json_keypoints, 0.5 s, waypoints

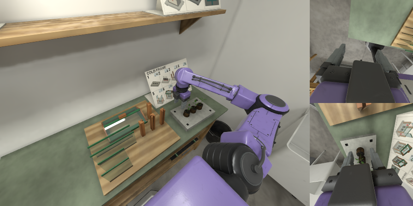R 405 -461 182, -1 -9 -100, 100 -6 0, 51. L 400 441 380, 0 0 -100, 0 -100 0, 94. Base. Head -37 46. Camera 115 -48 684, 56 -42 -72, -60 -80 0
{"right": {"points": [406.2, -450.3, 301.5, 369.7, -458.3, 182.0, 441.0, -463.0, 181.9]}, "left": {"points": [400.3, 440.6, 500.0, 400.3, 383.7, 380.0, 400.3, 497.7, 380.1]}, "base": [0.0, 0.0, 0.000], "head": [-0.644, 0.800]}

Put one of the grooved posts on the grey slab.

{"right": {"points": [437.2, -348.6, 323.9, 402.9, -347.6, 204.1, 469.8, -350.4, 203.7]}, "left": {"points": [400.2, 440.7, 500.1, 400.2, 383.7, 380.1, 400.2, 497.7, 380.0]}}
